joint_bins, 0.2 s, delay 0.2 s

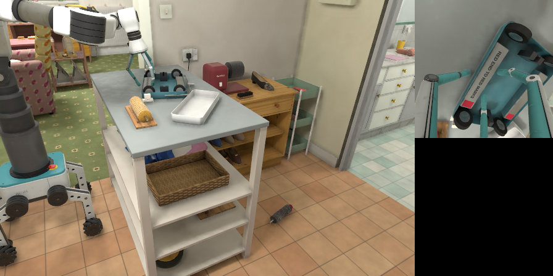R joints 81 45 -88 116 67 -87 91, 592 -166 815, 18 -6 -98, 93 -32 19, 74, tips 0 -43 199, 38 22 199, -38 22 199. Torso joints 297. Base. Camera 220 -1461 1245, 42 77 -49, 88 -47 2

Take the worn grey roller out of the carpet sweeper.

128 128 128 128 128 128 128 104 128 131 128 127 127 128 130 128 128 128 128 128 128
